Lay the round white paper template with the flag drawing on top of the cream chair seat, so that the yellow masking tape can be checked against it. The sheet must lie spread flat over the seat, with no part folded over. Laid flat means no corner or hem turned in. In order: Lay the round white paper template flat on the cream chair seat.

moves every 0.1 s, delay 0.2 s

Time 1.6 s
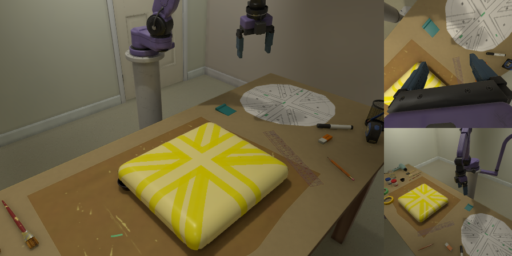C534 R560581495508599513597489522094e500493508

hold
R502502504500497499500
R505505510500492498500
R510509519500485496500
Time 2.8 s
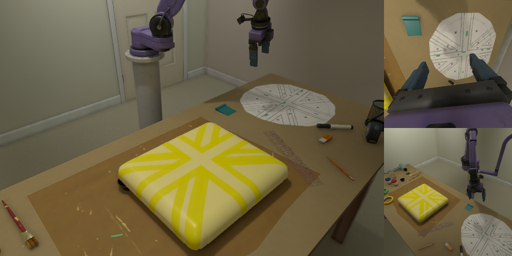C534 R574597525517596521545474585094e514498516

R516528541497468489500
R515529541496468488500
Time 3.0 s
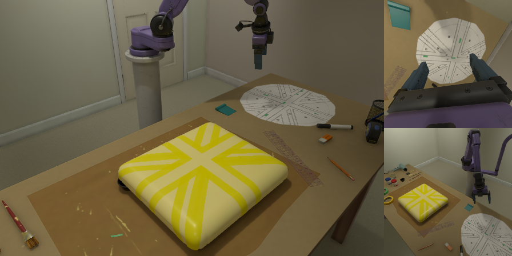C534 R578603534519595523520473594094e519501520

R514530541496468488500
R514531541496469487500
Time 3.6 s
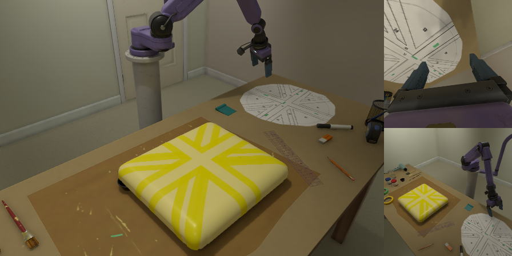C534 R587624561526592530447488584094e532519533

R504531514
R503529508
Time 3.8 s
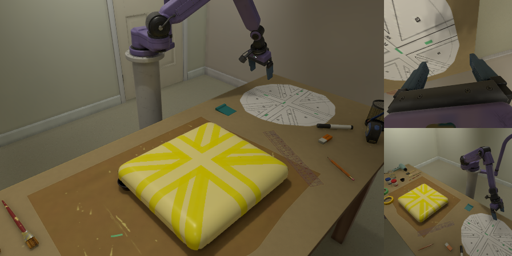C534 R588631566527591532433494574094e534526535

R501523503
R500514500
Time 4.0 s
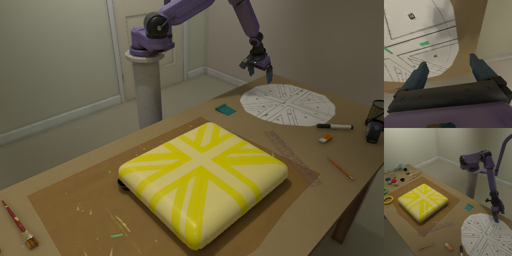C534 R589637568528591532432495573094e535532536

hold
hold
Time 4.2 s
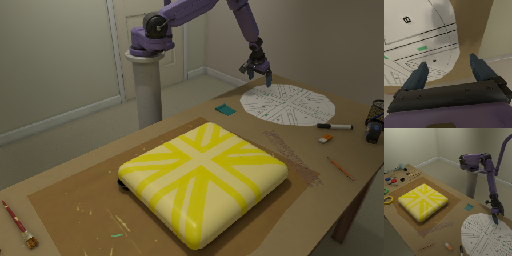C534 R589641568528591532432495574094e536535537

R500501500
R500507499
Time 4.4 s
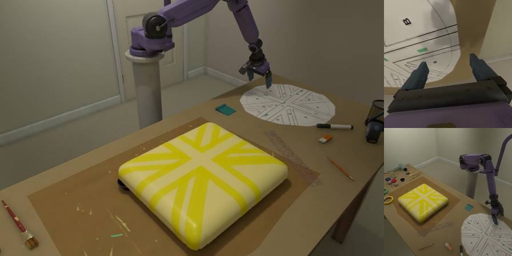C534 R589641568528591532433495574094e536535536

R501512499
R501516498
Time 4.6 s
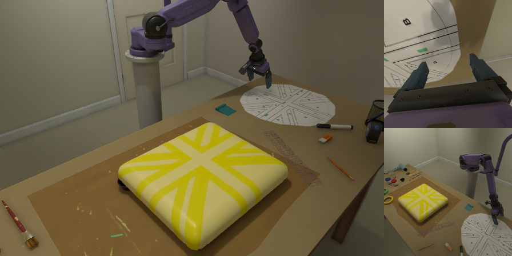C534 R589642568528591532433494574094e536536536

R499517498
R495513502500500499500
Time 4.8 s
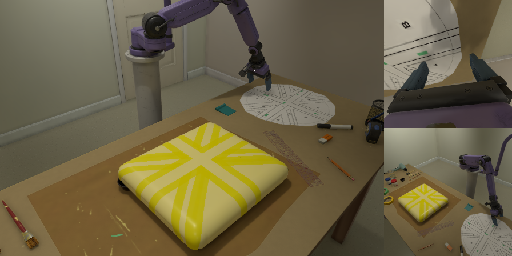C534 R589646568528591532433494574094e536539536

R491509509
R485505515499500499500
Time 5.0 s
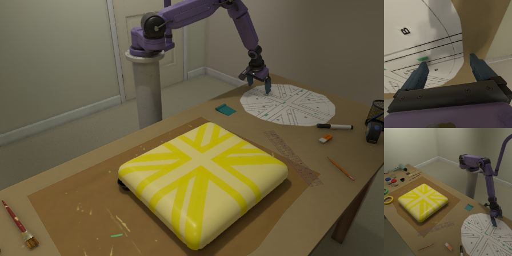C534 R589649568528590532432495574094e536542536

R479505521
R478505523500499500500
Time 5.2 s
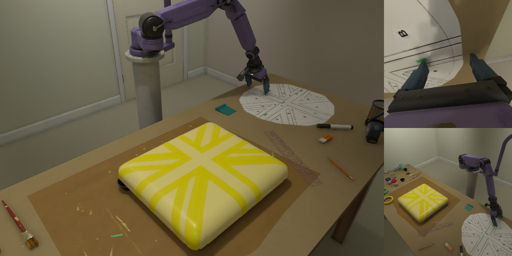C534 R586649571530590531433497574094e533542539

R478505522500500499500
R480508519495500495500
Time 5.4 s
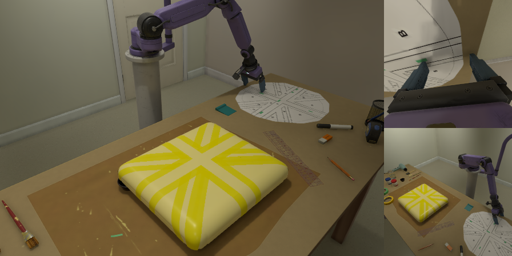C534 R582649575531590530432499573094e530542542

R483511517489500490500
R484514516484500487500
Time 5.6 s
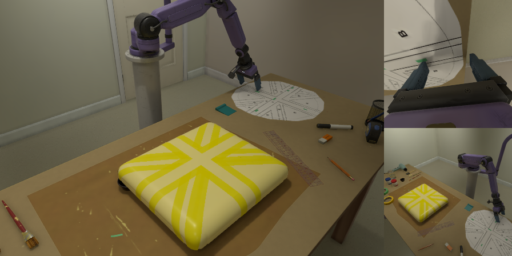C534 R578650579536589527433505574094e526543546

R485515514481500485500
R486516513480500484500
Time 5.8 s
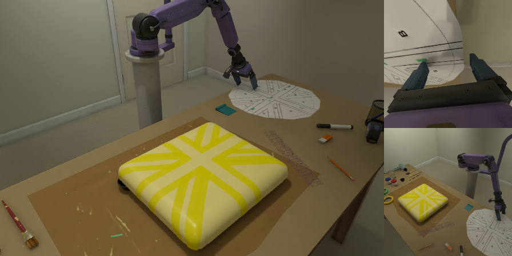C534 R576652582546587516434521572094e522544553

R488515511481500484500
R490514508482500486500
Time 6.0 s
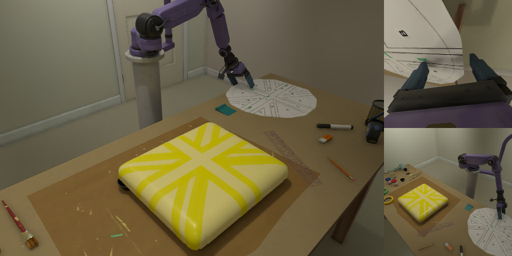C534 R573654585558582502439541567094e520547563

R493513506483500487500
R495510504488500491500
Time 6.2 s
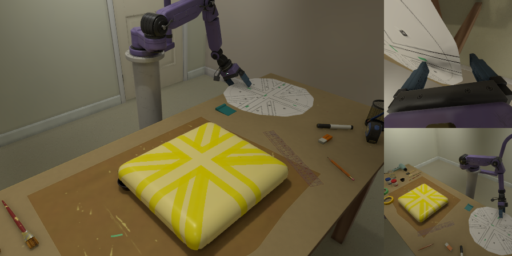C534 R571657587568573491445559560094e517552572

R496508502493500495500
R498506501497500498500
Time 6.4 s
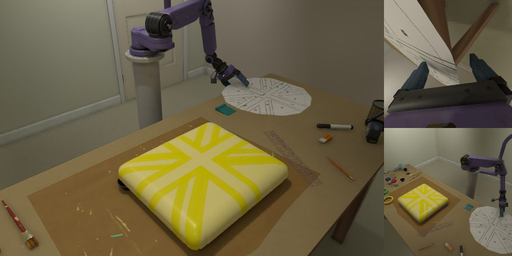C534 R570658588574565483452570553094e515558578

R499505501500500501500
R499504501
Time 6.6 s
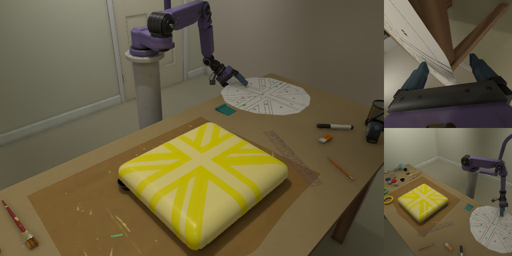C534 R570659588577561480454574550094e515560580

hold
R499503500
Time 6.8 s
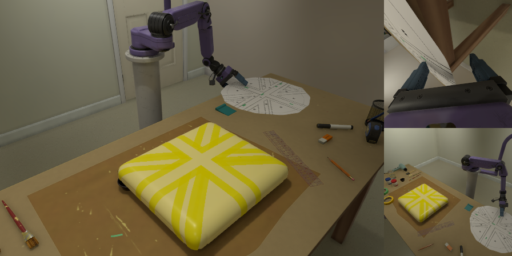C534 R570659588577561480454574550094e515560580

R500499498502499500500
R501492495501497498500
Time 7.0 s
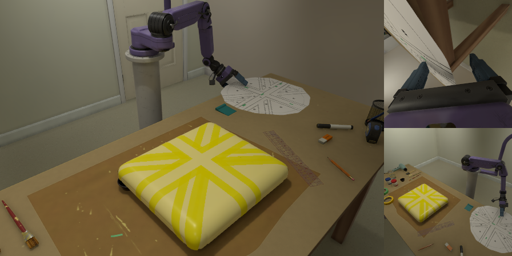C534 R570659588576561480454573550094e515560580

R503483492501495495500
R503478491501494494500
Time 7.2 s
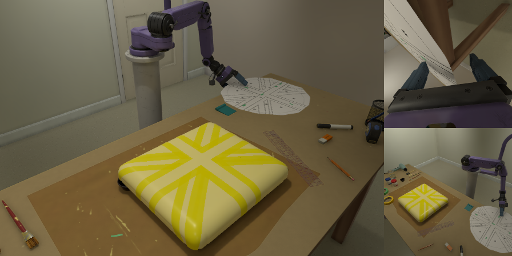C534 R570657587578560482454574550094e515559579

R503478492500495493500e501485496
R503479494498496494500e503486501
